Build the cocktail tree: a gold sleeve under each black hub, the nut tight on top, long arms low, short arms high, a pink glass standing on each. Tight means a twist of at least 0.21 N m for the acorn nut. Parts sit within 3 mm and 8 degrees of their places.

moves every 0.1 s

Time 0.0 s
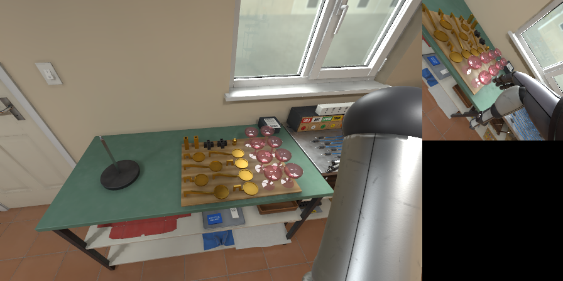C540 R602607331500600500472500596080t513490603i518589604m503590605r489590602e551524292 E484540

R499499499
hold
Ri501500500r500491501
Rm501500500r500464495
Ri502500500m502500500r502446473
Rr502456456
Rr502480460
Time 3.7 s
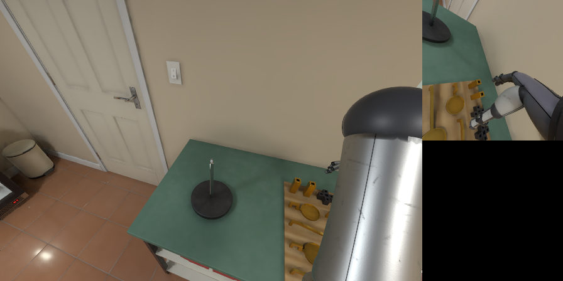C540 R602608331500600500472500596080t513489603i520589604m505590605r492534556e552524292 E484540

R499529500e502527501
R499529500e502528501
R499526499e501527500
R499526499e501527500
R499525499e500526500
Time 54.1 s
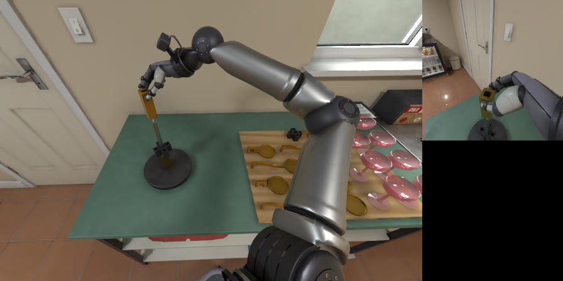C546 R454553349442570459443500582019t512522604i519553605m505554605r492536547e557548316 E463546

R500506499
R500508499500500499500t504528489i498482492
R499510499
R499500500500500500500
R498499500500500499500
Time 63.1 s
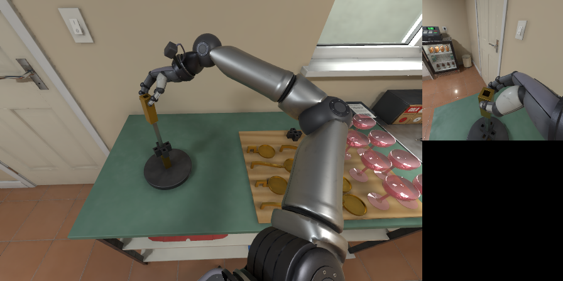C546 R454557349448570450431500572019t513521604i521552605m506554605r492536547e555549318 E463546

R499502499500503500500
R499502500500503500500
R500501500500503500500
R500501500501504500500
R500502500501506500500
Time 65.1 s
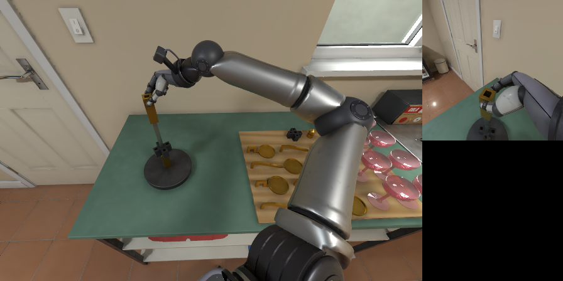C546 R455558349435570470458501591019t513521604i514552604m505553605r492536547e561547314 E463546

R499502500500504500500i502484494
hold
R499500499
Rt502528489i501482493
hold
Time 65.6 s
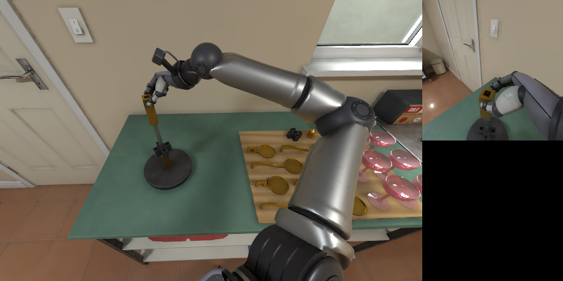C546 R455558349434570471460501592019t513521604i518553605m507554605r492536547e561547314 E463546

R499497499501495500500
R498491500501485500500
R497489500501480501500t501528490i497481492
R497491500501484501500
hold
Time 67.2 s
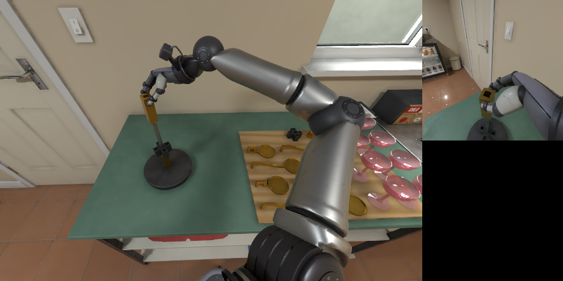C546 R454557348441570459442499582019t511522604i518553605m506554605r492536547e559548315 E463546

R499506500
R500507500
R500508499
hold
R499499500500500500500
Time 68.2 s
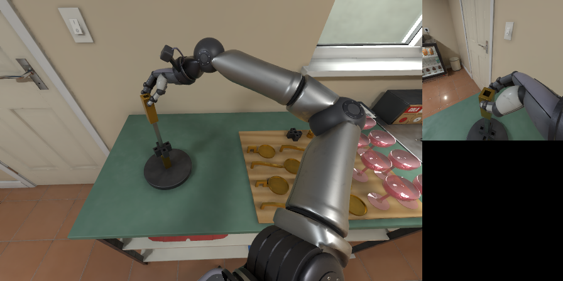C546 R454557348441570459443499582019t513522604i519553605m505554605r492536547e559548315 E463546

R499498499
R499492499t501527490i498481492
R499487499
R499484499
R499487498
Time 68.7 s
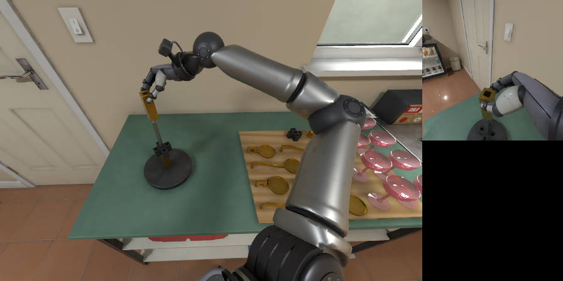C546 R454554348441570459443499582019t512522604i516553605m505554605r492536547e558547315 E463546

R499491498
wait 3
R500499499
hold
hold
R500499499498501499500
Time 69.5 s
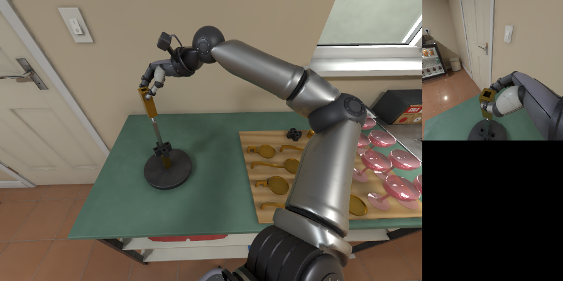C546 R454552348441570459443499582019t511522604i516553605m505554605r492536547e558546315 E463546

R499500500494503498500
R499501500493504497500
R499504499
R499505498498501499500
R499506498
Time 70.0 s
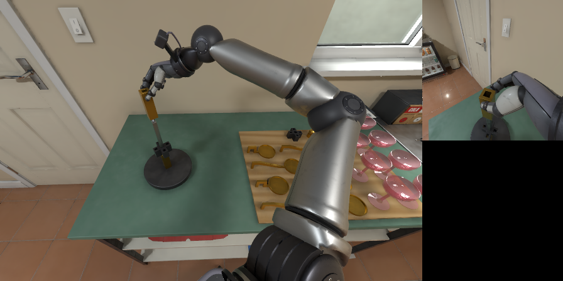C546 R454553348441568457446506584019t511522604i516553605m505554605r492536547e557545315 E463546

R500506499
R500506499
R500506499
R499506499
R499506499
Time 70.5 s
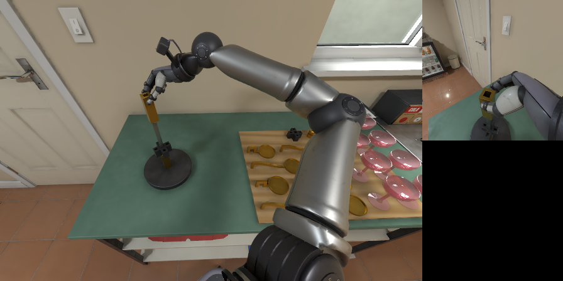C546 R454556348441568457446506584019t511522604i516553605m505554605r492536547e558546315 E463546

R500506499
R500506499
R500506499
R499505499
hold
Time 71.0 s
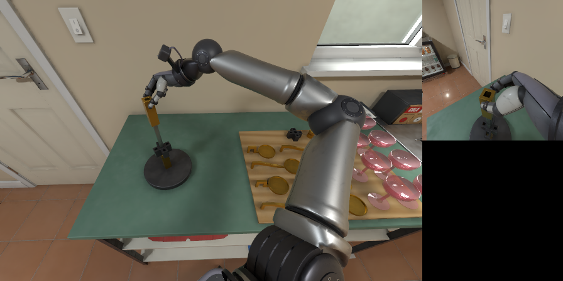C546 R454559348441568457446506584019t511522604i516553605m505554605r492536547e558547315 E463546

hold
hold
R500509498
R500520499
R500534499
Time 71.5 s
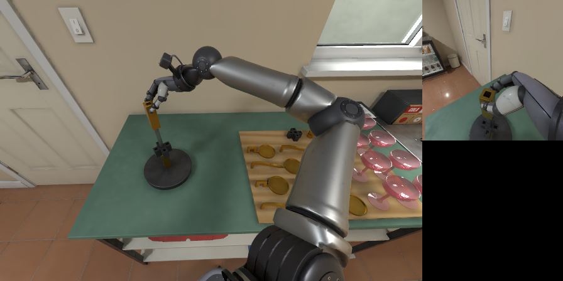C546 R454564348441568457446506584019t511522604i516553605m505554605r492536547e559548315 E463546

R500542499
R500546499
R500545499
R500537499e504515502
R500527499
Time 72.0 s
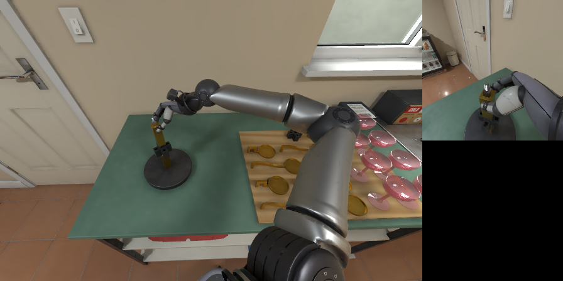C546 R454583348441568457446506584019t511522604i516553605m505554605r492536547e561554316 E463546

R500514499
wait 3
R500500499t501514496i501490496m500495498
Rt499500500i500499500m500499500
Rt500499500i499502500m500501500
Rt500498500i499503500m500503500
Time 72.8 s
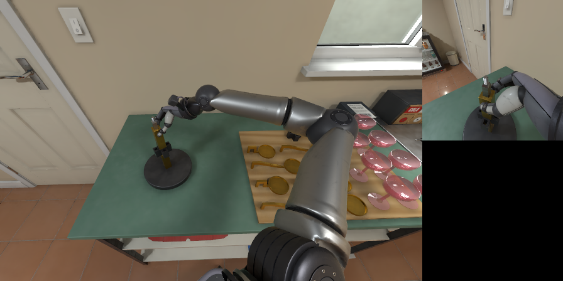C546 R454585348441568457446506584023t511519605i516555605m505556605r492536547e561556316 E463546

Rt500497500i499504500m500504500
R500499499t500493500i500507500m500508500r500499502
Rt501486499i501511500m500515500r500499504
Rt501481500i501518501m500520501r500499504
Rt502481500i503526499m500526500r500499505
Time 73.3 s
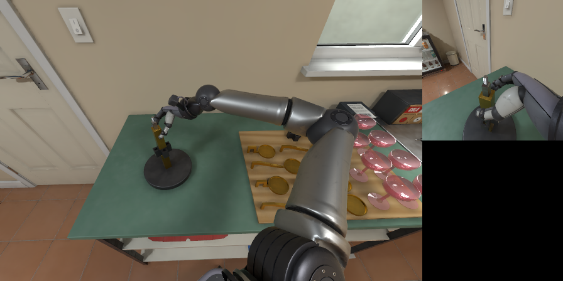C546 R454585348441568457446506584057t512503605i517571606m505575606r492535550e561556316 E463546

Rt501486500i503521499m500518500r500499505
Rt501491499m500511499
Rt500494499i501504499
Rr500500501
hold
R502497500t500506501i501493501m500495500
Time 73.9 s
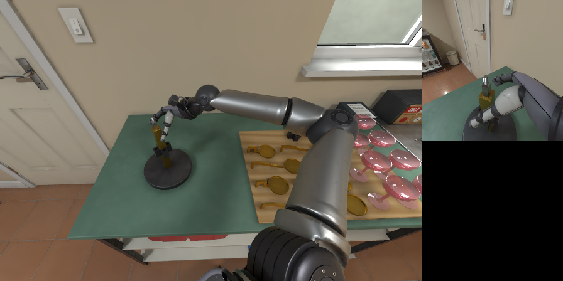C546 R454585348441568457446506584080t513490603i519588604m505589605r492534555e561556316 E463546

R507490505
R515486509500502500500m500495500
R523489511500505500500i500499500m500496500
R533497513501511499500
R546506515502518498500
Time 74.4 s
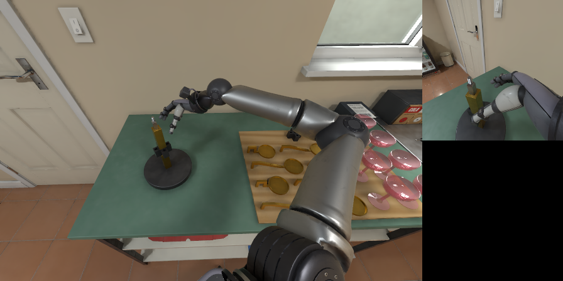C546 R464582353438569462453506588073t513497605i520582606m505582605r492534555e566558313 E463546

R556512517502523498500t500499500i500499500m500498500
R562516518502527498500t500507501i500495500m500494500r500500499
R564518518501528497500t499500500i499500500m500499500r500500501
R564519518501529497500t500500499i500502500m500502500
R564518517501529497500m500503500r500500501
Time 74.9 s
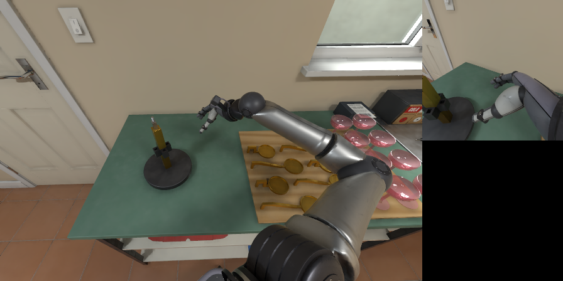C546 R491590363431571491492505600071t512498605i520581606m505581605r492534556e581575301 E463546

R564519517501529496500
R565518517501529496500
R565519517500530496500
R565518516500530496500
R565518515500529496500
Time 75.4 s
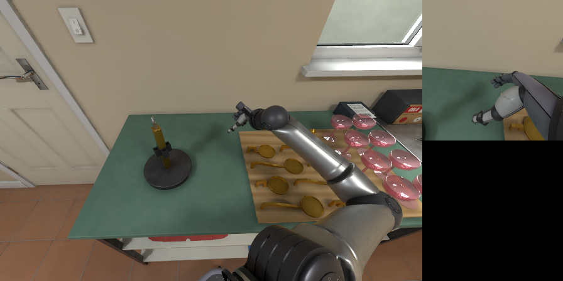C546 R520598372437575522537504593072t513497604i520582606m505581605r492534556e587589287 E463546

R565518515500529496500
R565518515499529496500
R565518514499530497500
R565517513499530497500
R565517512498530497500
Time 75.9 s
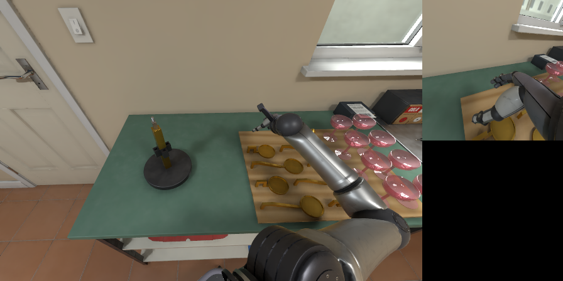C546 R550606379456577545574502568072t513497604i520582606m505581605r492534556e588594280 E463546

R565517511498529497500
R565518510498529497500
R564518509498530497500
R563519508498530497500
R561519506497529497500
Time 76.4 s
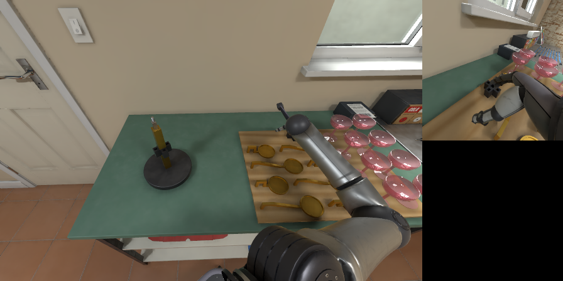C546 R580615384482580557596501529072t513497604i520582606m505581605r492534556e588593280 E463546

R555518504498526498500
R542516503498520498500
R527512502499513499500
R513506501499507499500
hold
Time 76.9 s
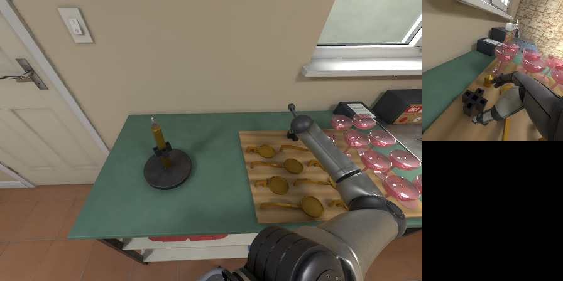C546 R595621385497582557600500505072t513497604i520582606m505581605r492534556e587591284 E463546

R500500500
hold
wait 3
R498499500
R498499501
hold
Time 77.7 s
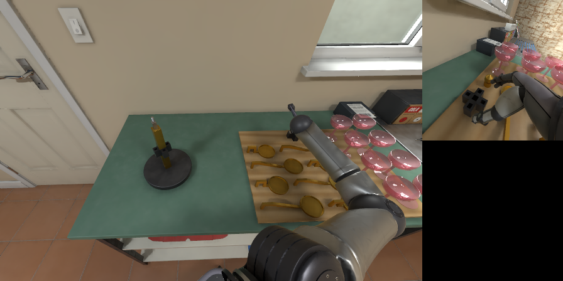C546 R595621385498582557600500505072t513497604i520582606m505581605r492534556e587591284 E463546

hold
hold
R499509507
R498519514501501500500
R498526519
R499524517
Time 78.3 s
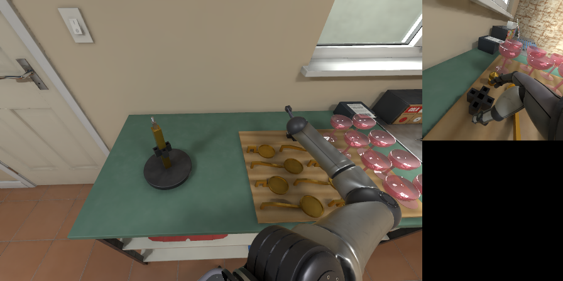C546 R595626389498582558600500504072t513497604i520582606m505581605r492534556e586589288 E463546

R499515511
hold
hold
hold
Rt500506500i500497500m500496500
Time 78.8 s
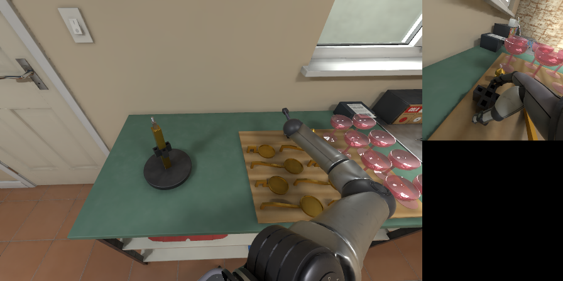C546 R595630392498582558600500504072t513497604i520582606m505581605r492534556e585587292 E463546

Ri500496500m500495500
Rt500506500i500496500m500495500
Rt500506500i500496500m500495500
Rt500506500i500496500m500495500
Rt500506500i500496500m500495500
Rt500501500i500496500m501500500
Rt500507500i500498500m500497500r500500499
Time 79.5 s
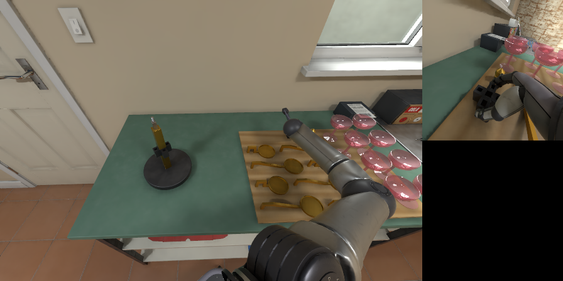C546 R595630392498582558600500504057t513505604i520575605m505575605r492534556e585587292 E463546

Rt501519499i499493500m500491499r500500498
Rt502530496i499488500m499486498r500500497
Rt502532494i499485499m500484497
Ri499484499m500483497r500500498
Rr500500498
Rr500500498
Rr500500498
hold
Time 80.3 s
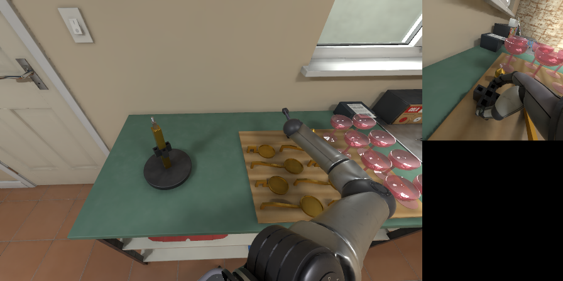C546 R595630392498582558600500504054t513508605i520574605m505574605r492534551e585587292 E463546

R499498500r500500498
R499491499500499500500
R495482499500497500500
R484474497500491500500r500501498
R472469494500485500500
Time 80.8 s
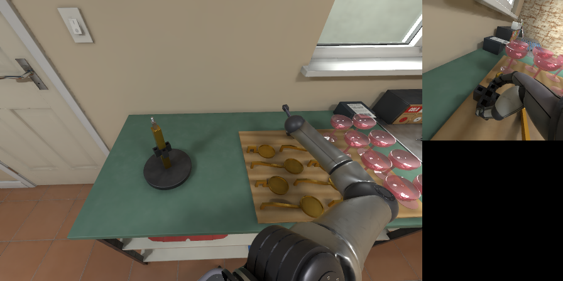C546 R592625392494582557599500510054t513508605i520574605m505574605r492534548e585587290 E463546

R458467491500478500500
R449466489500473500500
R443467488500471500500r499501499e503509487
R441468487500470500500
R439469487500471500500
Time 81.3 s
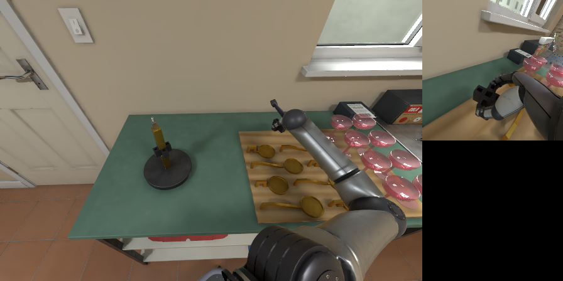C546 R568611387472582550587500549054t513508605i520574605m505574605r491536547e588591284 E463546

R439469486500471500500
R438470486500471500500
R438470485500471500500
R437471485500472500500
R437470484500472500500
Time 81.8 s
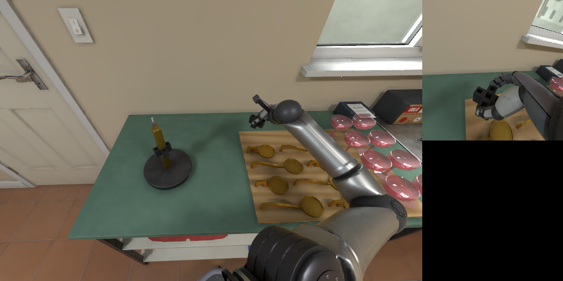C546 R540598380454582534558500581054t513508605i520574605m505574605r491536547e587589286 E463546

R437471483500472501500
R437470483500472501500
R437470483500472501500
R437470483500472500500
R437471482500472500500
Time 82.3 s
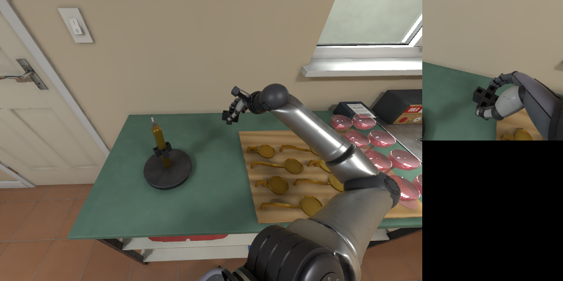C546 R513585371444582511519500598054t513508605i520574605m505574605r491536547e585581295 E463546

R437470482500472500500
R438470482500472501500
R438470481500471501500
R439470481500471501500
R439470481500471500500
